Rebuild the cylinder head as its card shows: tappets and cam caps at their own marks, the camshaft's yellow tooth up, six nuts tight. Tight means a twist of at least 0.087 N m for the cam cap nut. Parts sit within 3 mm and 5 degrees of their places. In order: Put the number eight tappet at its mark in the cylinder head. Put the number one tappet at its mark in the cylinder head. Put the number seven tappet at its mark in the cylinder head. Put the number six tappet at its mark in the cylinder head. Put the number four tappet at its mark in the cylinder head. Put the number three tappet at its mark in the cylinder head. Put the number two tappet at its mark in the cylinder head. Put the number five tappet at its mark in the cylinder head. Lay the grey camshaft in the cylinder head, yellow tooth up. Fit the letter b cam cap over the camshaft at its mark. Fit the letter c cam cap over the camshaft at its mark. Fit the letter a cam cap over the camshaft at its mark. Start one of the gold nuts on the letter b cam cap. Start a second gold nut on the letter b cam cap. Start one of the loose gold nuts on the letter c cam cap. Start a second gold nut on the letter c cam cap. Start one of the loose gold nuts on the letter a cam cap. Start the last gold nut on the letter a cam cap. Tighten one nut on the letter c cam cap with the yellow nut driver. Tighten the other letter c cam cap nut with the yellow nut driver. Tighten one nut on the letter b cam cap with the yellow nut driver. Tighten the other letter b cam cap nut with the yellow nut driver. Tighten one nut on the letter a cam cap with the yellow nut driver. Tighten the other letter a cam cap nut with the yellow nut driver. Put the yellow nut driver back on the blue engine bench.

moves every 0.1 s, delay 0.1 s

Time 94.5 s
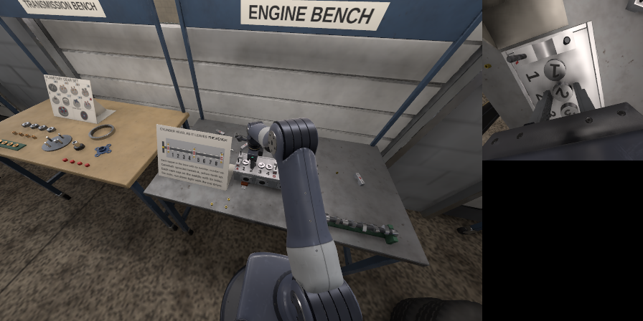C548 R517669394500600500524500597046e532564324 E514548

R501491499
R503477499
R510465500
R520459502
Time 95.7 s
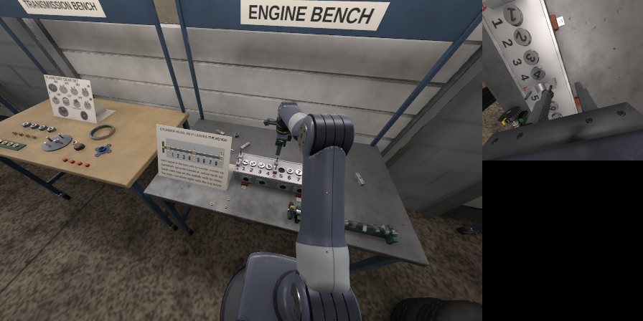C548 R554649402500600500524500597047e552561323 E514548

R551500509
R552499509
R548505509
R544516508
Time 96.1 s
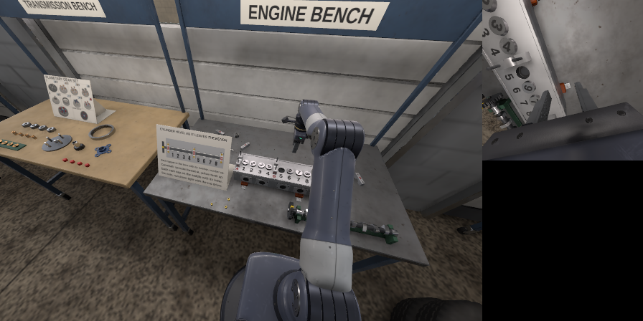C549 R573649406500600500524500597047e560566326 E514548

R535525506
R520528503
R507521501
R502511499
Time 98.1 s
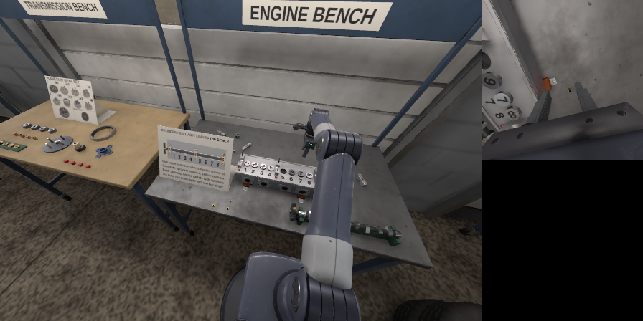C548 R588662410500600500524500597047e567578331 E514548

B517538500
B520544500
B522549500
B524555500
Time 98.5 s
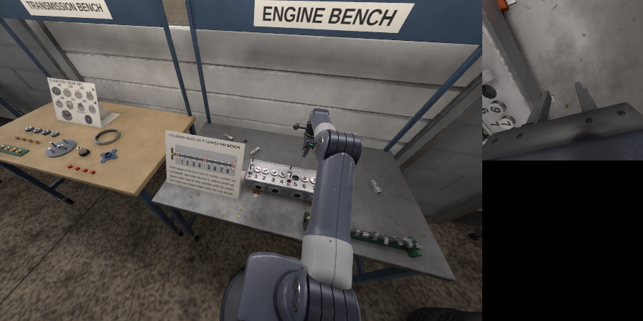C548 R588662410500600500524500597047e567578332 E514548

B525559500
B527562500
B528563500
B528564500
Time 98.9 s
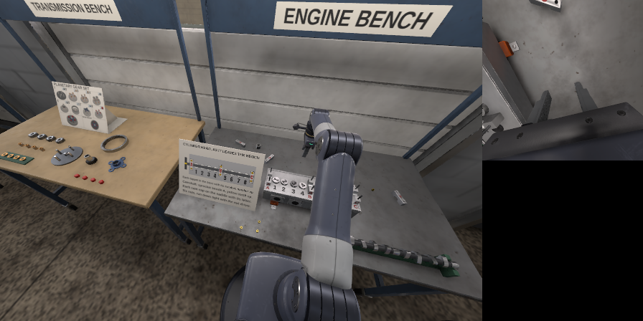C549 R588662410500600500524500597047e571578329 E514548

B529565500
B528564500
B527562500
B526559500
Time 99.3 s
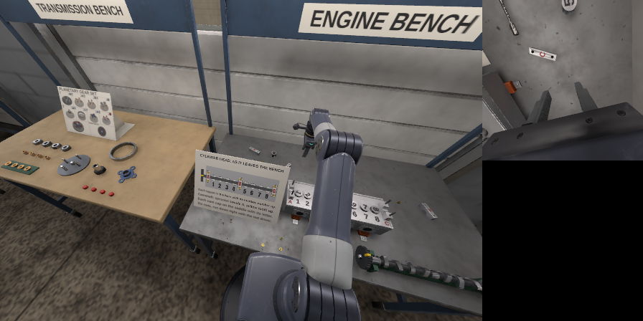C549 R588662410500600500524500597047e568578331 E514548

B524555500
B522549500
B519544500
B516537500
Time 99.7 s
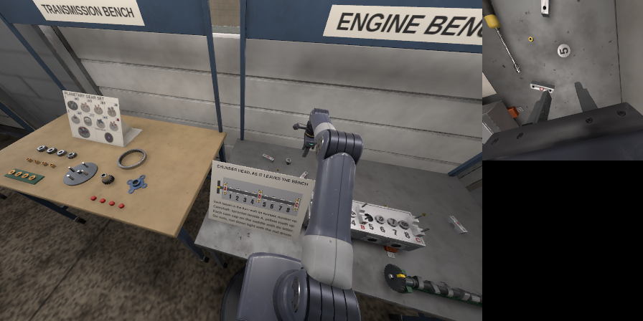C549 R588662410500600500524500597047e568578331 E514548

B513529500
B511523500
B507515500
B503507500
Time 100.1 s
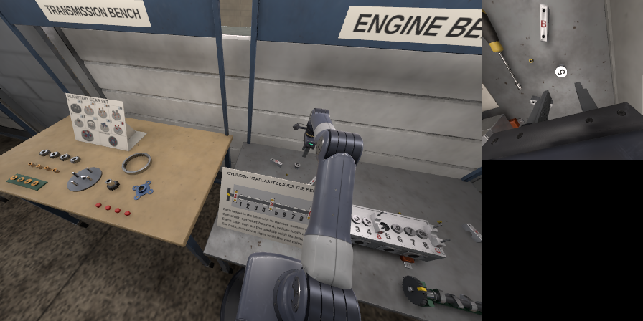C549 R588662409500600500524500597047e568578331 E514548

hold
hold
hold
hold
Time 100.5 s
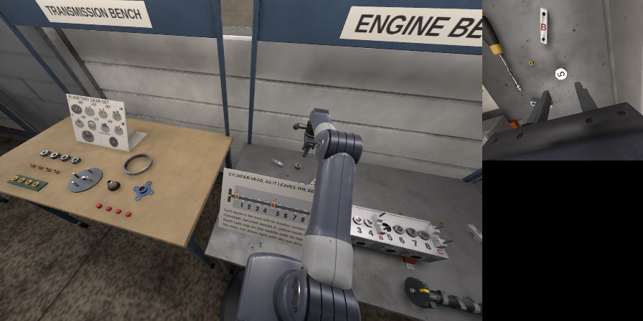C549 R588662410500600500524500597047e568578331 E514548

E495500
E476500
E444500
E409499
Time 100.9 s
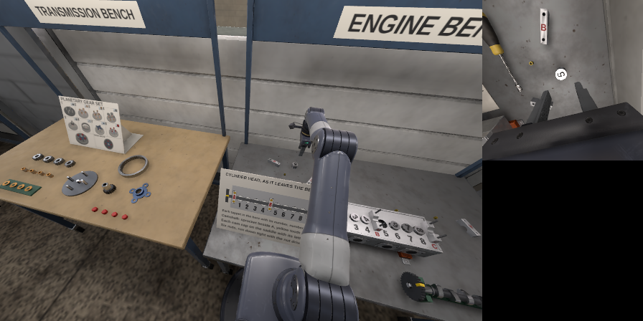C549 R579662414500600500519500598047e563578334 E511548

E382499
E366499
R501499499 E365499
E378499
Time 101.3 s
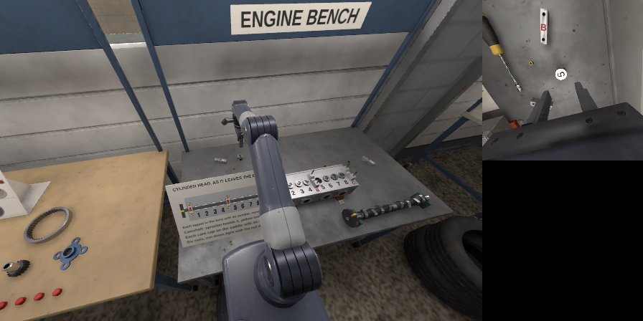C548 R469662427500600500463500593047e498578351 E479548

E406499
E443499
hold
hold
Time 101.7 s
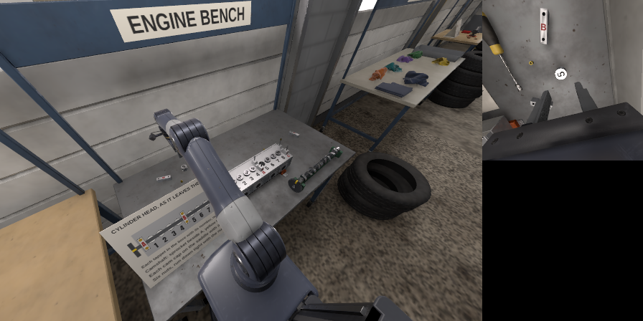C548 R411662407500600500436500577047e462578344 E461548

hold
hold
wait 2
R499511497500500500504
R497523495500499500500
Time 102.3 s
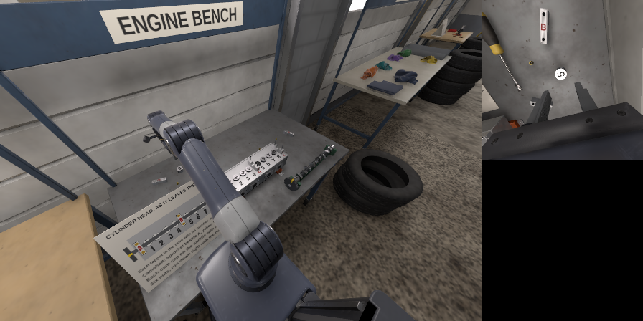C548 R407662405500600500435500576047e460578343 E460548

R497534495
R499537496
R500534497
R500523499
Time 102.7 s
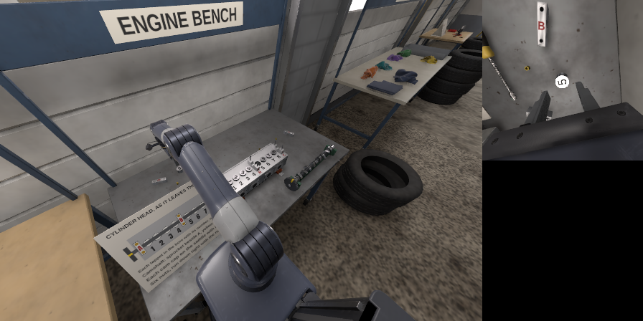C548 R406677403500600500434500575051e457585345 E460548

R500513500
R501506499
hold
hold
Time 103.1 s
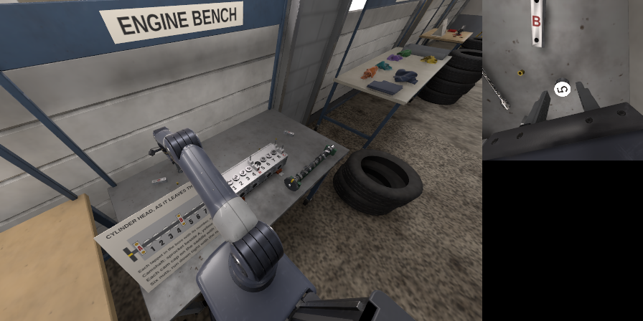C548 R406683403500600500434500575051e456588345 E460548

hold
hold
R503506502
R506514503
R506516502
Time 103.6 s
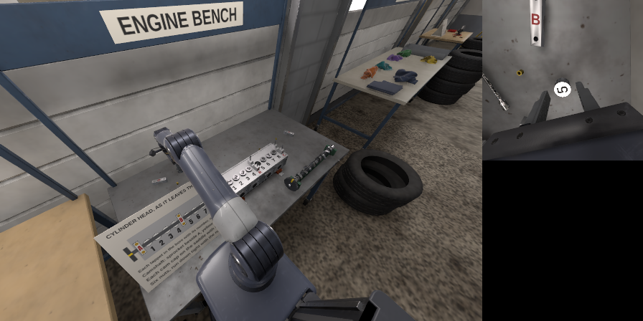C548 R407686404500600500434500575051e456589346 E460548

R503513500
R502508500
R501504500
hold
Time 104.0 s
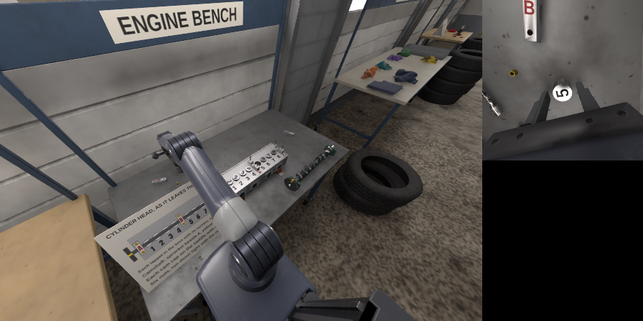C548 R408690404500600500434500575051e456591347 E460548

hold
hold
R501499500500500500460
R501499500500500500460
R501499499500500500460
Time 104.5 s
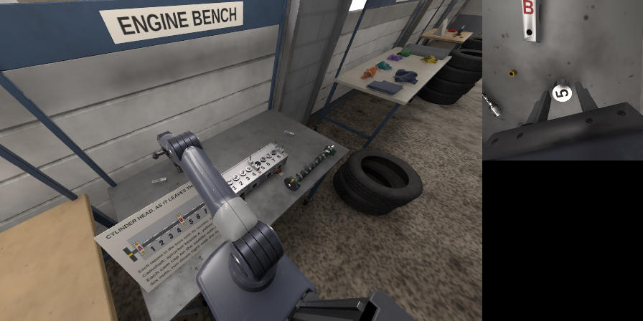C548 R407690404500600500434500575038e456592347 E460548

R501499499500500500462
hold
hold
R506493499
R515483499
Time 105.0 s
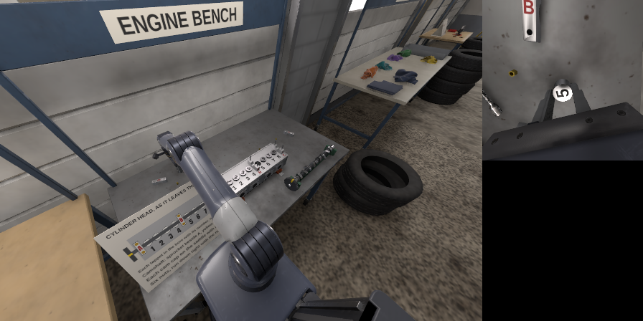C548 R408690404500600500434500575033e456592347 E460548

R527476499
R540475497
R547476497
R550477497
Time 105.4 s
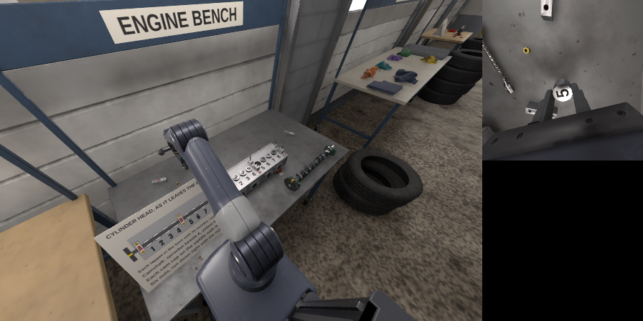C548 R423679403500600500434500575033e465575346 E460548

R550478497
R550477496
R549477497
R550478497
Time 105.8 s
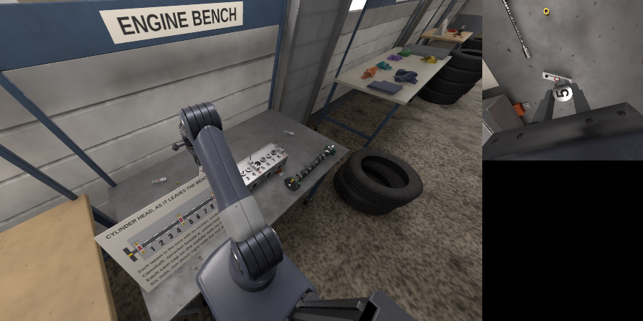C548 R445670403500600500434500575033e478561343 E460548

R549478497
R549478497
R549478497
R549478496
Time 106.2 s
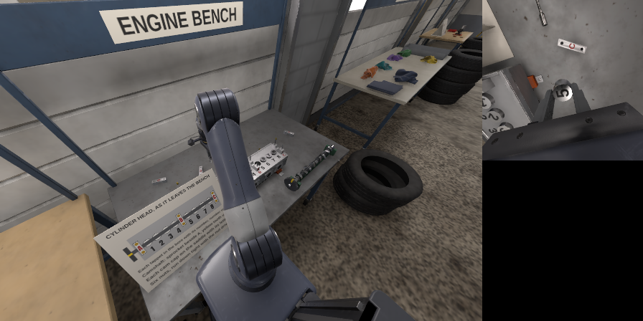C548 R466661402500600500434500575033e490551339 E460548

R549477496
R549477497
R550478497
R550478496
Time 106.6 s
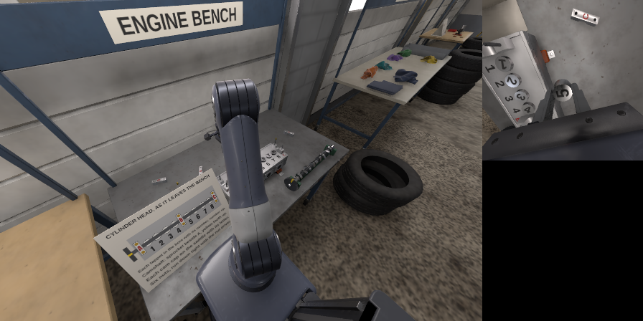C548 R484653401500600500434500575033e498546334 E460548

R549479497
R549481497
R551489497
R551501497
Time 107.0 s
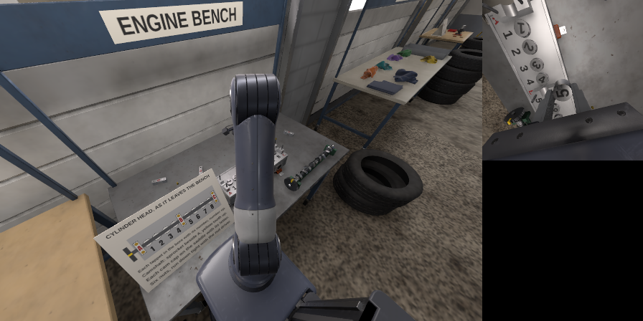C548 R508644400500600500434500575033e511540329 E460548

R542518497
R530535498
R517540498
R507534499
